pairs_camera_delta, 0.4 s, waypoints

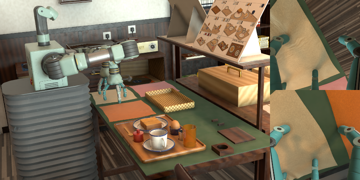R -109 48 2169, 7 96 26, -67 24 -70, 121, tips 0 -70 146, 57 33 147, -59 34 146. L -170 -5 2351, 5 94 33, -30 -30 90, 125, tips 0 68 147, 62 -36 146, -62 -36 146. Base. Camera 702, -6 -95 -30

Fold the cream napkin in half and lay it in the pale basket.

R: position x=-1 y=+0 z=+2 rotation rx=-0.3 ry=+0.0 rz=+0.1 grip=-32 thumb thumb_x=+0 thumb_y=+14 thumb_z=+3 index index_x=-21 index_y=-12 index_z=+0 middle middle_x=+22 middle_y=-13 middle_z=+1 | L: position x=+0 y=+2 z=-1 rotation rx=+0.3 ry=+0.0 rz=+0.1 grip=-22 thumb thumb_x=+0 thumb_y=+1 thumb_z=+1 index index_x=-9 index_y=+5 index_z=+2 middle middle_x=+9 middle_y=+5 middle_z=+2 | base forward=+0 left=+0 turn_left=+0.0
